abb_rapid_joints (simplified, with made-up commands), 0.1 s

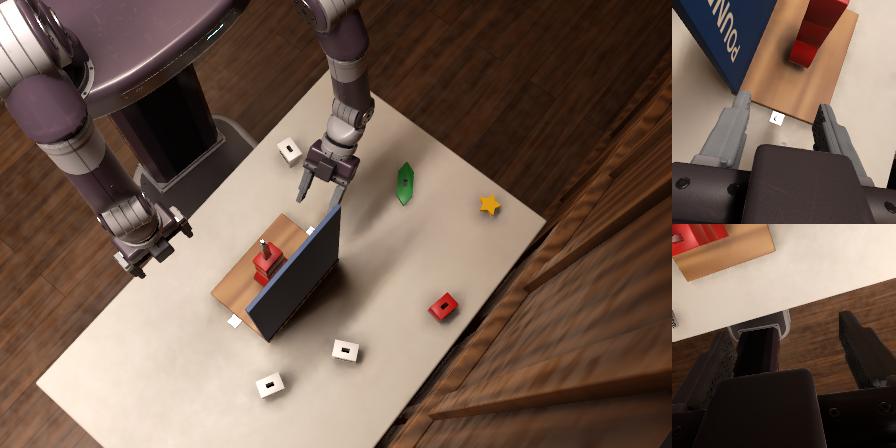R joints 11 15 34 112 1 19 -12, 359 -247 356, 0 1 -100, 0 -100 -1, 94. L joints -1 48 65 58 -81 -39 13, 432 45 175, 21 -63 -75, -95 -32 1, 58. Torso joints 907. Base. Camera 775 -249 1487, -21 21 -96, 69 72 1
T_ROB_R: MoveAbsJ [11.3,15.0,33.8,112.3,1.0,18.9,-12.3], v10, fine, tool0;
T_ROB_R: g_MoveTo 94.0;
T_ROB_L: MoveAbsJ [-0.5,47.8,65.3,58.4,-80.6,-39.5,13.1], v10, fine, tool0;
T_ROB_L: g_MoveTo 57.6;
Set_torso [907.4];
Set_base [0.0,0.0,0.0];

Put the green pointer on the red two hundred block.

T_ROB_R: MoveAbsJ [11.3,15.0,33.8,112.3,0.8,18.9,-12.1], v10, fine, tool0;
T_ROB_L: MoveAbsJ [6.9,52.6,64.3,56.1,-82.2,-38.5,11.2], v300, fine, tool0;
